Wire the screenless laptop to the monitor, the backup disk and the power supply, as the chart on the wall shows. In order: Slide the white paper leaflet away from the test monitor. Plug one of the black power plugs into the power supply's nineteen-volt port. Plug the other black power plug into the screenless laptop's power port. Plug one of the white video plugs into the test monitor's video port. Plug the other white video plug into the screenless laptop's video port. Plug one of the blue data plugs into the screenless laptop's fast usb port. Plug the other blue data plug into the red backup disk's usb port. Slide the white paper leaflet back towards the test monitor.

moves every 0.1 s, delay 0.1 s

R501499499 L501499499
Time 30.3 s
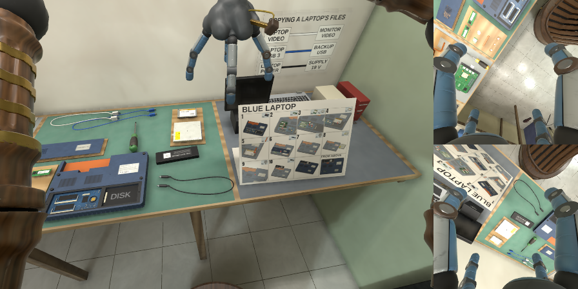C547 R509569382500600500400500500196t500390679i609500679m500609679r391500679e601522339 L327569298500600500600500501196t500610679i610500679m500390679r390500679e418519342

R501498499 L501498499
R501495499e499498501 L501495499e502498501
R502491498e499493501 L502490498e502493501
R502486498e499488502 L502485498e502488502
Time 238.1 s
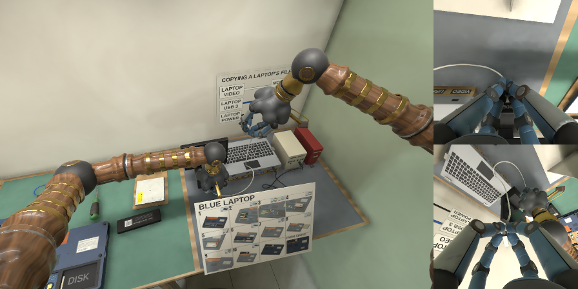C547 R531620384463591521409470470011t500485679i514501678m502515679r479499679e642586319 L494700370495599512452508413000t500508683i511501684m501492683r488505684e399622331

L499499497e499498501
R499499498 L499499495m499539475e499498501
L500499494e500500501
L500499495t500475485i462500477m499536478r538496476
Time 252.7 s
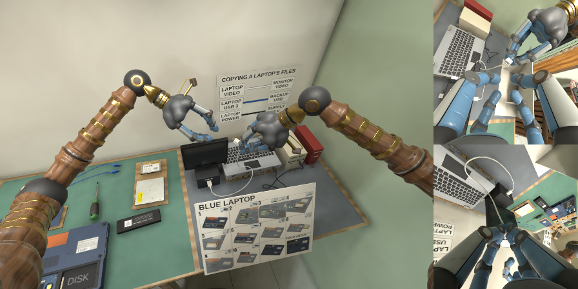C547 R527637377447584512417450476000t500492681i510500684m502510679r487497680e645605307 L492625383579559484558420488035t500527678i527500679m500473679r473500679e380625316

R494519499485526481500t500523485i463500476m498474482r530503480 L485508499
R494536499487527481500t500524484i460500474m498471480r533503478 L496502499
R493549498489528481500
R494555498491527481500t500524484e459502532
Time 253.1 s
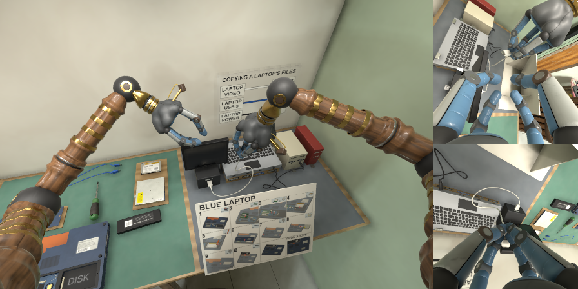C547 R525646376476597506406475522000t500492681i510500684m502510678r487497680e634593324 L484629383579559484558419488035t500527678i527500679m500473679r473500679e378627311

R496554496494521485500
R498551494497513490500
R501548491499506495500
R503545490501501499500t500522486i464500477m498474483r529503481e497521494
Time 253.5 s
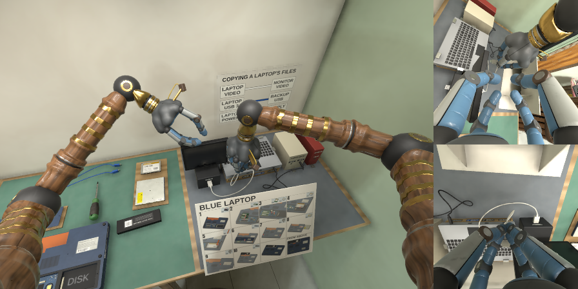C547 R524670375499600500415499552000t500492681i510500684m502510678r487497680e621597333 L484629383579560484558420488035t500527678i527500679m500473679r473500679e379627311

R503540490505500500500t500523485i462500475m498473481r531503479
R502535491509500500500t500521487i465500478m498475484r529503482
R501532492512500499500t500519488i468500481m498478486r526503484
R501529493513500499500t500517489i471500483m498481488r523503486
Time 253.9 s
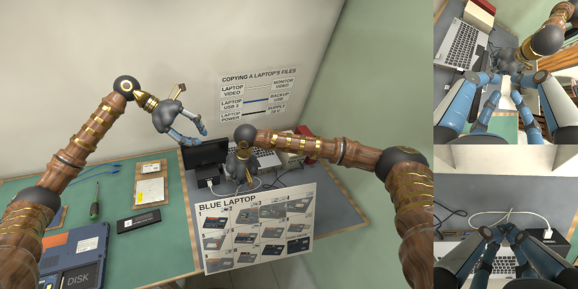C547 R525688372501600506416497553000t500492681i510500684m502510678r487497680e621606329 L484629383579560484558420488035t500527678i527500679m500473679r473500679e378627311

R501523494512500500500t500519488i468500481m498478486r526503484
R500517495509499500500t500518489i470500482m498480487r524503485e502509493
R500509496t500520488i468500481m498478486r526503484e500503498
R500502498502500500500t500518489i470500482m498480487r524503485
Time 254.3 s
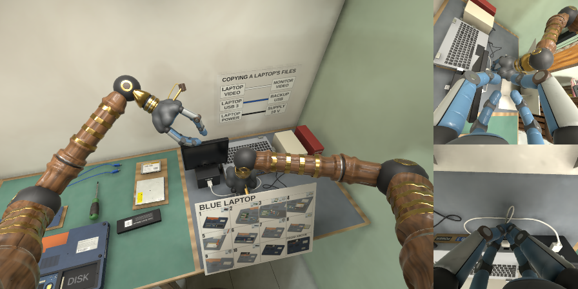C547 R525699370501598522415490552000t500492681i510500684m502510678r487497680e623612325 L484629383579560484558420488035t500527678i527500679m500473679r473500679e378627312

Rt500513492i477500488m498486492r518503490
hold
hold
hold
R502500499
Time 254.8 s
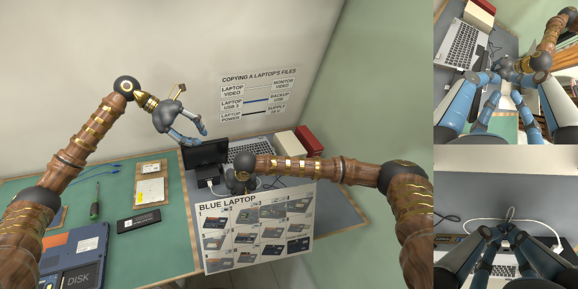C547 R525700370501597524415489552000t500491681i510500684m502510679r487496680e623613324 L484629383579560484558420488035t500527678i527500679m500473679r473500679e378627312

R502500500 L501499499
hold
hold
hold
R499499501
